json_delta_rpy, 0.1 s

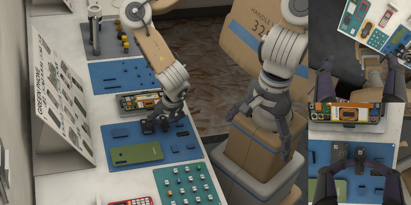R 226 -261 23, -13 -22 -97, -87 50 0, 17, tips 0 -17 130, 0 17 130. L 386 137 416, 0 0 -100, 0 -100 0, 126, tips 0 75 146, 0 -74 147. Base. Camera 1002 404 1096, -53 -49 -69, -72 69 6

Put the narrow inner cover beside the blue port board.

{"right": {"position": {"x": -9.1, "y": -9.6, "z": 4.5}, "rotation": {"roll": 0.3, "pitch": 0.4, "yaw": 0.1}, "grip": 0.02}, "left": {"position": {"x": 0.0, "y": 0.4, "z": 0.0}}}
